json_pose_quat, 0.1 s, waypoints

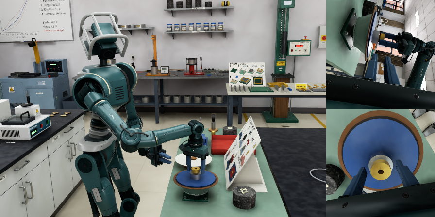R 535 -198 892, 0 0 -100, -91 41 0, 64. L 384 -97 888, 81 -59 0, 0 0 100, 15. Base. Camera 721 -1628 1564, -22 94 -25, 98 22 -3
{"right": {"position": [0.535, -0.198, 0.892], "rotation": [0.001, -0.545, 0.838, 0.002], "gripper": 0.064}, "left": {"position": [0.384, -0.097, 0.888], "rotation": [0.629, 0.632, 0.320, 0.320], "gripper": 0.015}, "base": [0.000, 0.000, 0.000]}

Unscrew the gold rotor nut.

{"right": {"rotation": [0.003, -0.546, 0.837, 0.001], "gripper": 0.024}, "left": {"position": [0.385, -0.098, 0.889], "rotation": [0.630, 0.634, 0.317, 0.317]}}
